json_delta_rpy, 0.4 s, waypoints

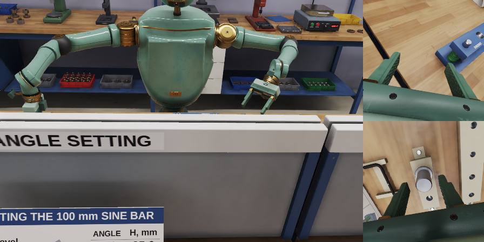R 490 -579 68, 0 -1 -100, -100 0 0, 52. L 496 307 162, 57 -57 -59, -71 -70 0, 80. Base. Camera 1632 -78 806, -85 7 -53, 5 100 4

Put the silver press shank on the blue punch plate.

{"right": {"position": {"x": 0.0, "y": 0.0, "z": -22.0}, "rotation": {"roll": -0.1, "pitch": -0.2, "yaw": 0.5}}, "left": {"position": {"x": 0.4, "y": 0.0, "z": -0.3}}, "base": {"forward": 0.0, "left": -0.2, "turn_left": 0.1}}
